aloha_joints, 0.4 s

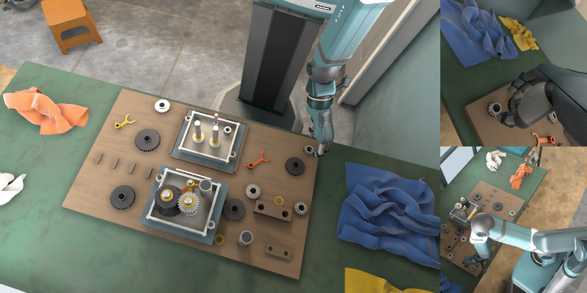R joints -30 51 131 -39 0, 418 228 87, 0 0 -100, 86 51 -1, 39, tips 15 20 124, 24 74 125, 7 74 125. Torso joints 781. Base. Camera 864 81 858, -38 -13 -92, -38 93 3
[-0.532, 0.882, 2.292, -0.674, 0.000, 0.41, 0.015, 0.020, 0.124, 0.024, 0.074, 0.125, 0.007, 0.074, 0.125, 0.781, 0.000, 0.000, 0.000]

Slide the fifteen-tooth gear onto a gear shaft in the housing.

[-0.535, 0.923, 2.269, -0.694, 0.004, 0.41, 0.015, 0.020, 0.124, 0.024, 0.074, 0.125, 0.007, 0.074, 0.125, 0.781, 0.000, 0.000, 0.000]
